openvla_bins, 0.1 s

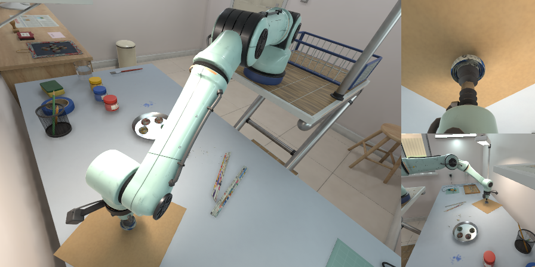R -184 225 484, -14 74 66, -63 -58 51, 0. Camera 1292, 14 -74 -66

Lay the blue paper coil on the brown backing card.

127 132 131 128 128 128 0
